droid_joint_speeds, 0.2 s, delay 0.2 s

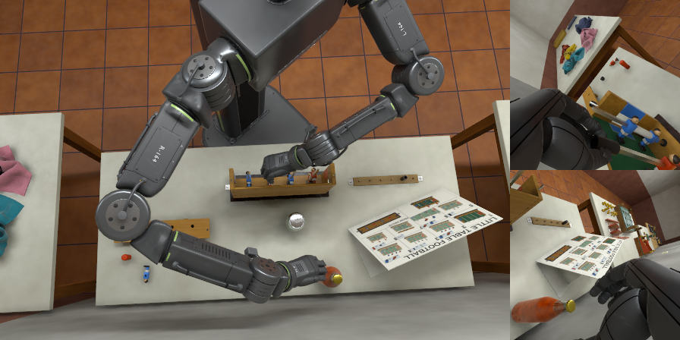R joints 103 76 -118 104 114 -38 -70, 503 -321 988, 33 -9 -94, 26 97 0, 50, tips 13 8 104, 18 71 105, 4 71 105, -11 71 102, -23 73 91. L joints 63 4 -99 103 79 -44 -40, 252 -184 890, 7 -19 -98, 65 75 -10, 4, tips 13 -29 104, 17 -50 106, 3 -43 104, -10 -42 102, -24 -43 92. Torso joints 774. Base. Camera 387 -371 1946, -16 14 -98, 68 73 0

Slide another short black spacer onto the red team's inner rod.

[0.00, -0.01, 0.00, -0.01, 0.01, 0.00, -0.01, 0.37, 0.000, 0.000, 0.000, 0.000, 0.000, 0.000, 0.000, 0.000, 0.000, 0.000, 0.000, 0.000, 0.000, 0.000, 0.000, -0.37, 0.20, -0.06, 0.30, -1.39, 0.11, 0.41, 1.00, 0.000, 0.005, 0.000, 0.000, 0.000, 0.000, 0.000, 0.000, 0.000, 0.000, 0.000, 0.000, 0.000, 0.000, 0.000, 0.000, 0.000, 0.000, 0.00]
